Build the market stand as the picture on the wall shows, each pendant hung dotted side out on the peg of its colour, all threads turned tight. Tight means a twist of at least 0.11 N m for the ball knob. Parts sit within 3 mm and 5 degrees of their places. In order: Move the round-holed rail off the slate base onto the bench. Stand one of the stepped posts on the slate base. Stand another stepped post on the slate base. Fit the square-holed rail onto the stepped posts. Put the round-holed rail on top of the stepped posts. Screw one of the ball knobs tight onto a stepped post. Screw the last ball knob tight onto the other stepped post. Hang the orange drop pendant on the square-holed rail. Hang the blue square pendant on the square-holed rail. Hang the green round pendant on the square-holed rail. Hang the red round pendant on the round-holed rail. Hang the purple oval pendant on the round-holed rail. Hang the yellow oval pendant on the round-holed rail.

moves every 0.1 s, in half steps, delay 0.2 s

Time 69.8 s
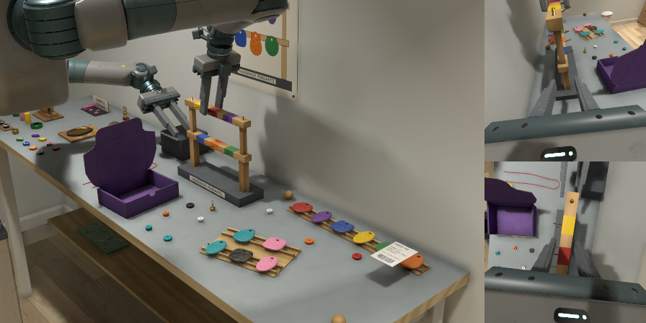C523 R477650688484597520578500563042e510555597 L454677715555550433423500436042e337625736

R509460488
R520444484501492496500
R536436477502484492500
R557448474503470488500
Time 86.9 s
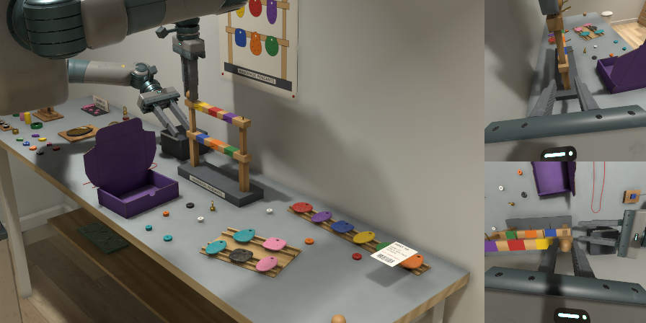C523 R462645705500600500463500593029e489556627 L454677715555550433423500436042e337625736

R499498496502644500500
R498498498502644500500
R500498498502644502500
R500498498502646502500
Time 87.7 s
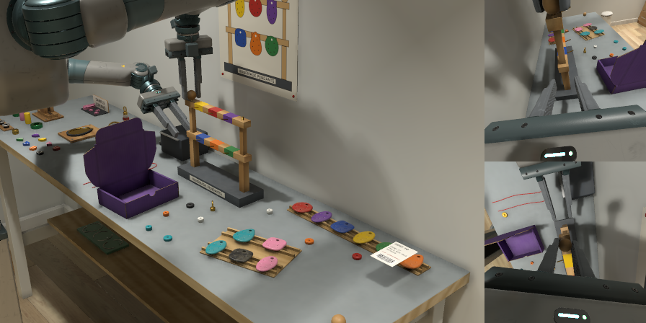C523 R462645705500600501597499524029e488551628 L454677715555550433423500436042e337625736

R498498498502644500500
R498498498502646500500
R499498496502646500500
R499496496502646500500
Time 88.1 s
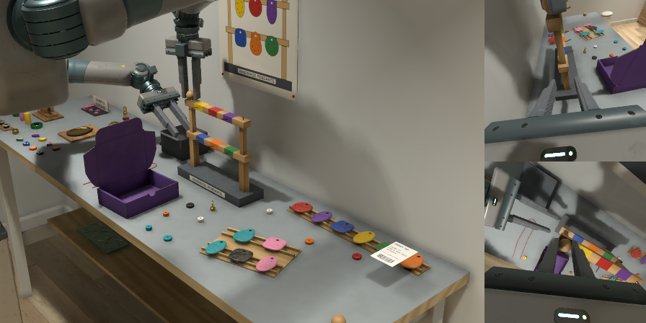C523 R462645705501600500582500443029e486548629 L454677715555550433423500436042e337625736

R498496498502646502500
R498496498502646502500
R498496498500646500500e479476514
R499496496500648500500
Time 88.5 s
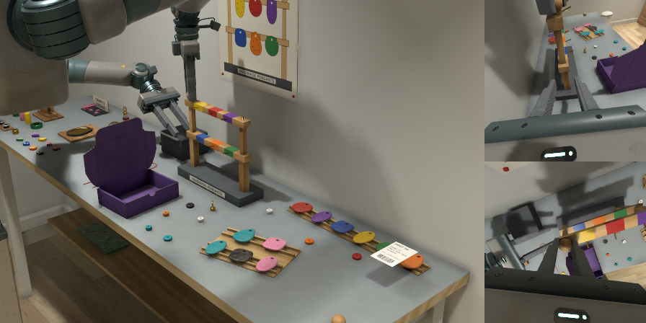C523 R462645705500600501511501401029e485544629 L454677715555550433423500436042e337625736

R499496496500632500500
R501496496502588500500
hold
R500496498500512500500
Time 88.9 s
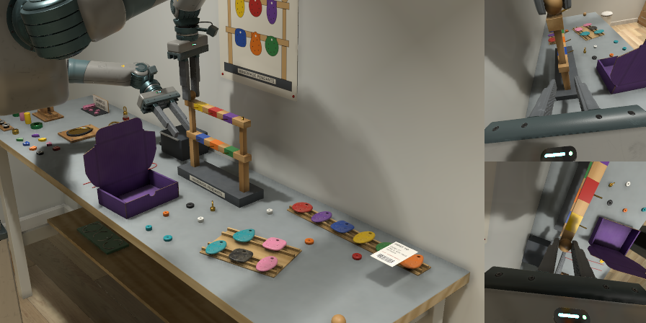C523 R462645705501600500435501424029e482539631 L454677715555550433423500436042e337625736

hold
hold
R497498495500500500510
R499498496500500500508
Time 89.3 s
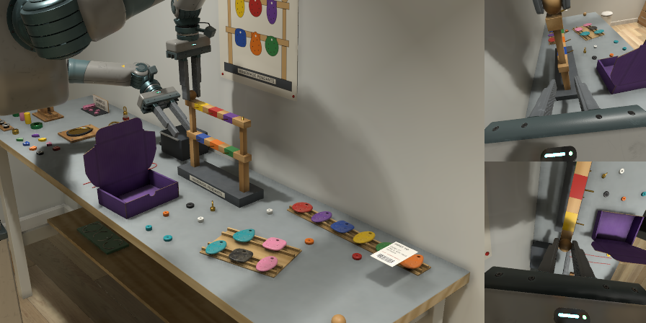C523 R462645705500600500427501432029e481538631 L454677715555550433423500436042e337625736

R499498496500496500500
R499498496500462500500
R499498496500418500500
R499498496500380500500
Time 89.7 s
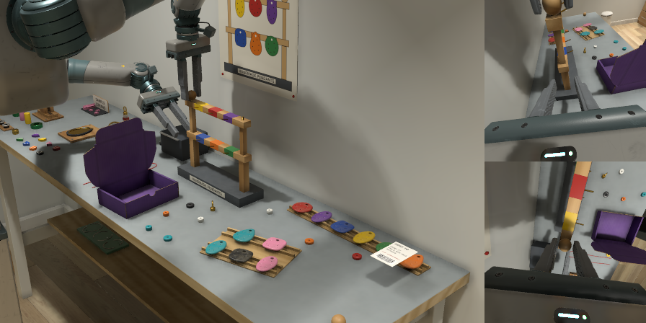C523 R462645705500600500428500430037e481538631 L454677715555550433423500436042e337625736

R498498498500364500500
R500498498500360500500
R500498498500358498500
R499498496500358498500
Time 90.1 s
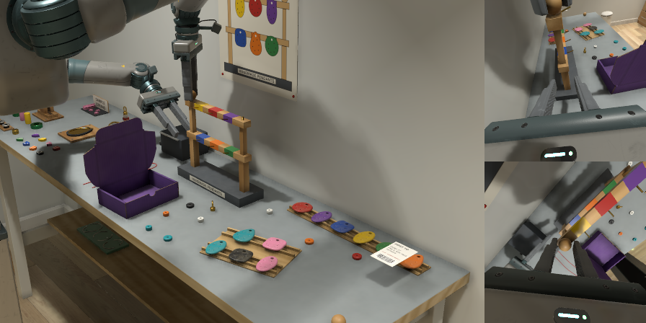C523 R462645705500600500487500401037e483542630 L454677715555550433423500436042e337625736

R499498496500358500500
R499498496500358500500
R500498498500358500500e504520499
R499498496500358500500
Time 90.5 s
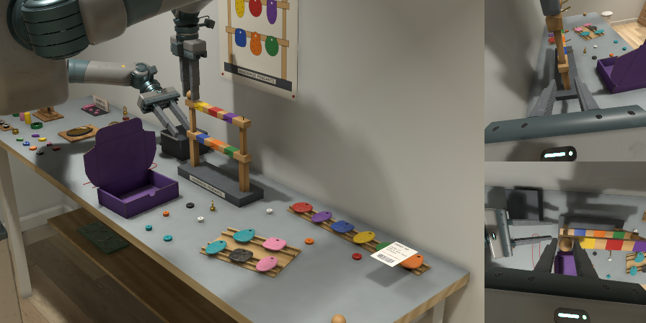C523 R462645705500600500565500424037e486546629 L454677715555550433423500436042e337625736

R498498498500358500500
R498498498500358500500
R498498498500356500500
R501498496500356498500
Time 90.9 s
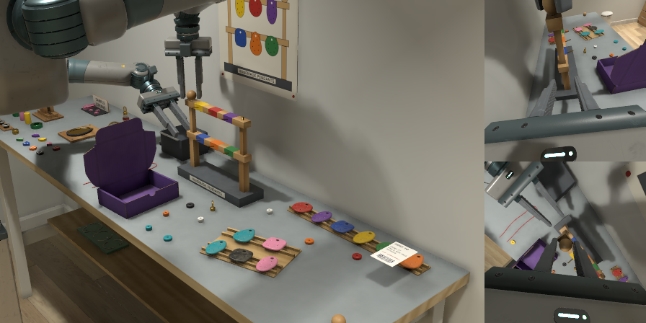C523 R462645705500600500600500497037e487549628 L454677715555550433423500436042e337625736

R499498496500358498500
R499498496500358500500
R499498496500358500500
R500498498500358500500
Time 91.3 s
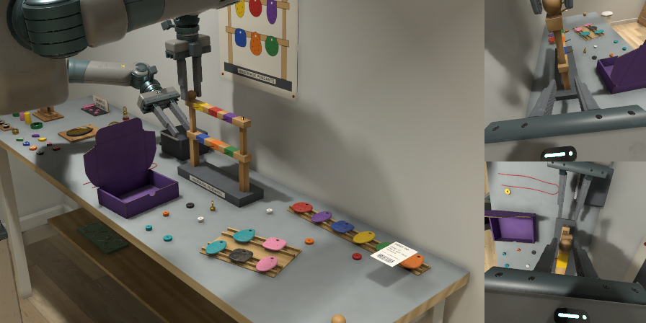C523 R462645705501600501569499572037e488553627 L454677715555550433423500436042e337625736

R500498498500358498500
R498498498498358498500
R499498496498358498500e498510502
R498498498498358500500
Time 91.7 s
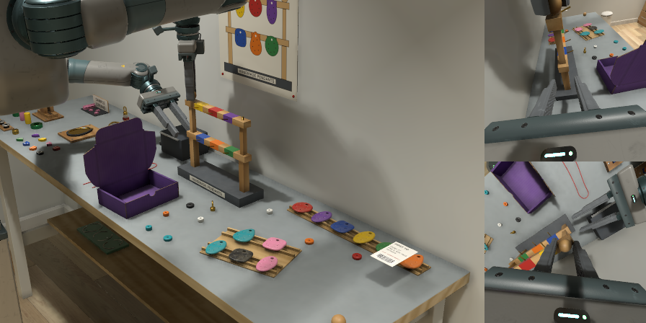C523 R462645705500600501493499600037e489556627 L454677715555550433423500436042e337625736

R499498496500358500500
R499498496500358500500
R499498496500360500500
R499498496500394500500
